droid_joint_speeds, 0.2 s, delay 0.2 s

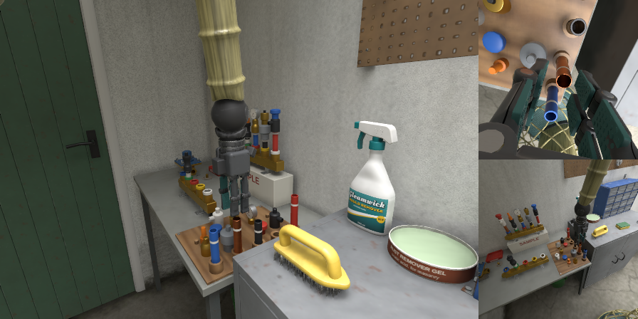R joints 143 14 -10 126 -20 -15 45, 563 -366 163, 0 0 -100, -68 -73 0, 34. Torso joints 727. Camera 15 -543 449, 92 27 -28, 27 -96 -4

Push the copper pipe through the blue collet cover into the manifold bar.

[-0.01, 0.01, 0.00, -0.01, 0.00, -0.01, 0.00, 0.70, 0.000]
